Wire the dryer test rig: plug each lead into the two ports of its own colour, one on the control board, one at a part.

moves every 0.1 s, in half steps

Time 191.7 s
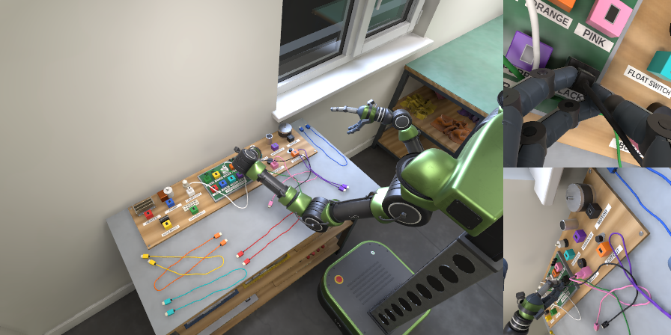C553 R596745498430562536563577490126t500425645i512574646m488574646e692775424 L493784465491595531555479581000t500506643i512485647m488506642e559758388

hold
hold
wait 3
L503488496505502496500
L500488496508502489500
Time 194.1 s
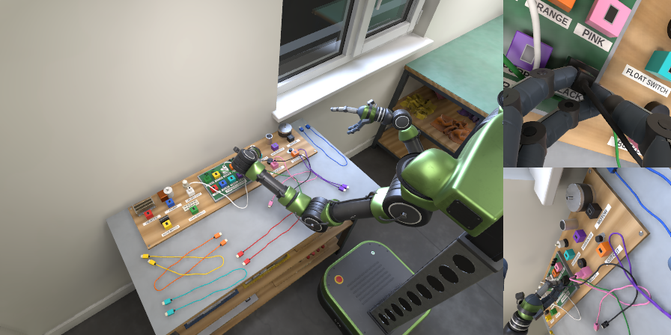C553 R596745498430562536563577490126t500425645i512574646m488574646e692775424 L493784465492595531554478581000t500505643i512485647m488506642e558758388

L503488496505502496500
L500486496508502489500
L500492496509502487500
L500498496509500487500t500475482i500533483m500515490
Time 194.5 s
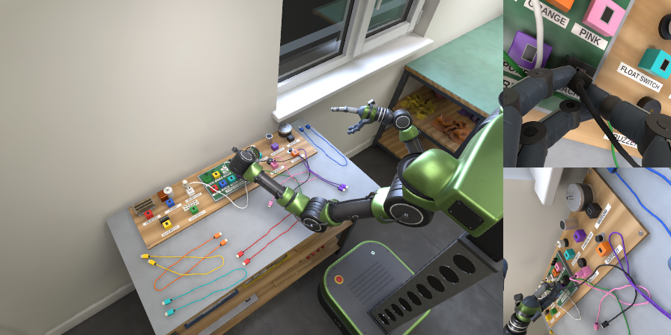C553 R597745498430562536563577490126t500425645i512574646m488574646e692775424 L493782465497593536554472579000t500503641i512483648m488508641e557757387

L501496497503500496500t500479487i500529486m500511493
L504492500494500510500t500484491i500524489m500507496
L508490503485500520500t500489495i500520492m500503499
L513490505482500526500t500490495i500519492m500503499
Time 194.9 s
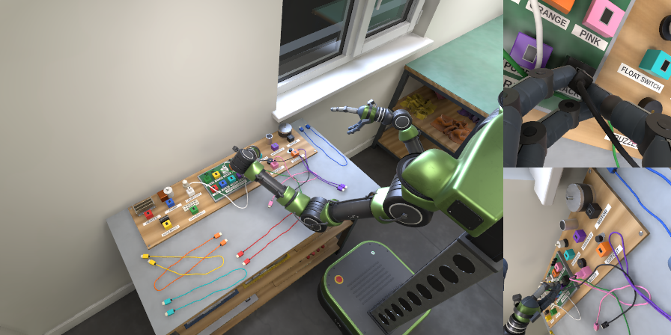C553 R596745498430562536563577490126t500425645i512574646m488574646e692775424 L493781465492594532555477580000t500504642i512483648m488506642e557757388

L511490504486500522500
L505488502494500510500
L501488497503500496500
L497488495507500488500
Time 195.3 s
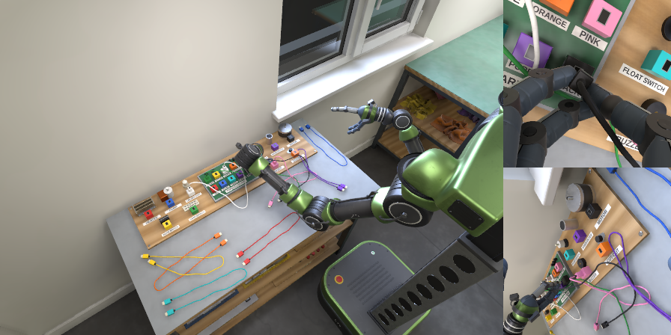C553 R597745498430562536563577490126t500425645i512574646m488574646e692775424 L494779465487595529556483581000t500504642i512483648m488506642e559758389

L497490495509500487500
hold
hold
L502496499
hold
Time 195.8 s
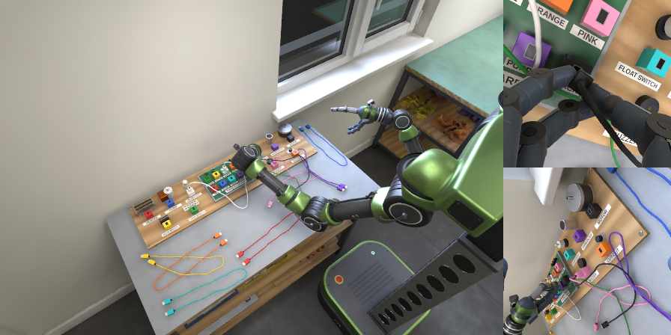C553 R597745498430562536563577490126t500425645i512574646m488574646e692775424 L494778465492594532555477580000t500504642i512483648m488506642e557757388

hold
L506478499498496501500
L517458503495494504500
L540436514494492507500
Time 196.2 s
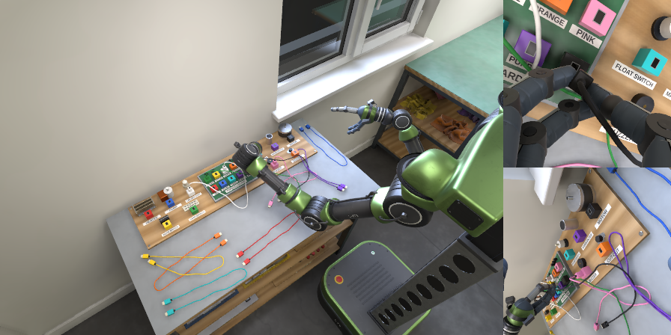C553 R596745498430562536563577490126t500425645i512574646m488574646e692775424 L495775465490595531554479582000t500504642i512483648m488506642e558757389

L564428527493494508500
L586430541493496508500t500488494i500518493
L597436551494496507500
L603448560494496507500
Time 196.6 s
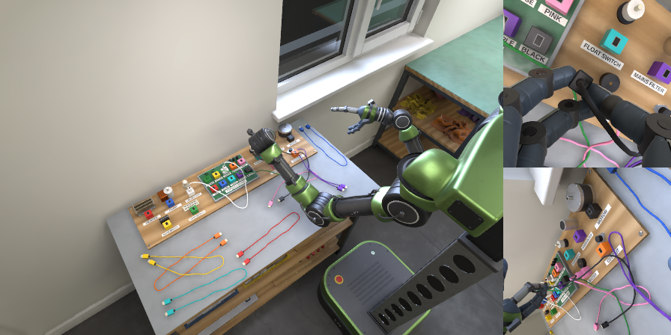C553 R597745498430562536563577490126t500425645i512574646m488574646e692775424 L508763472485595527552485584000t500504642i512483648m488506642e562758393

L604458566496496506500
L603472573495496504500
L599484579495494504500
L596500587496494506500
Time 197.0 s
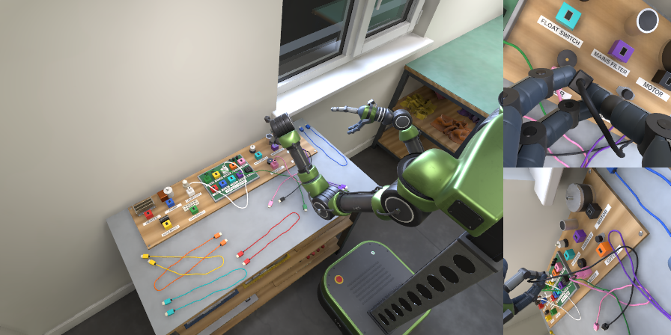C553 R597745498430562536563577490126t500425645i512574646m488574646e692775424 L525759485481595523550489586000t500504642i512483648m488506642e569758400

L592512591496494506500
L587528596496496506500
L584538598496496506500
L578552596496496506500
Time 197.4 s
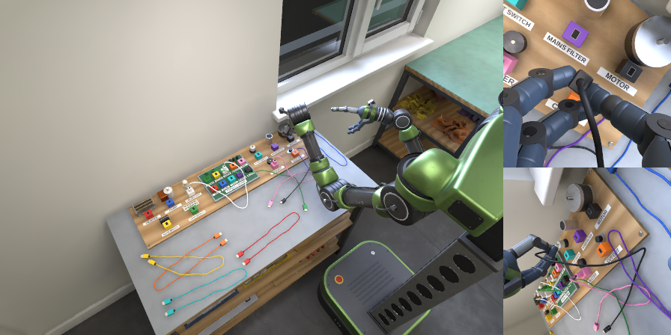C553 R597745498430562536563577490126t500425645i512574646m488574646e692775424 L540764501477595520548494588000t500504642i512483648m488506642e577756408

L574560591495494509500t500484491i500521491m500507496
L560566576494492512500t500481488i500525489m500510494
L546568556493490514500t500478485i500528487m500513492
L528560531494490516500t500475482i500531485m500515490
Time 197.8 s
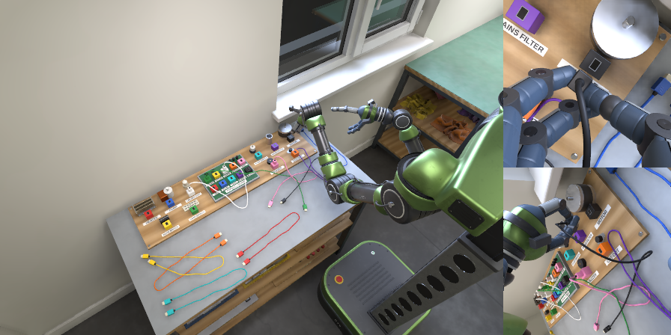C553 R597745499430562536563577490126t500425645i512574646m488574646e692775424 L549776514470594514543500590000t500503641i512483648m488507642e584755414

L516546515495492513500t500473480i500533483m500517488
L508528503498496510500
Lt500478486i500529486m500512492
Lt500483490i500525489m500508495
